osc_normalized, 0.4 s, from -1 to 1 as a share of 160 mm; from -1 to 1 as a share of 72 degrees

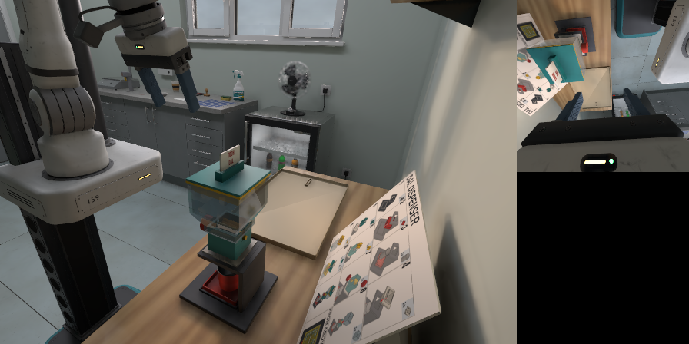R 425 14 1235, 0 37 -93, -100 0 -1, 75. Base. Camera 791 -349 1322, -42 81 -42, 88 47 4

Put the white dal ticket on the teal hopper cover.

done
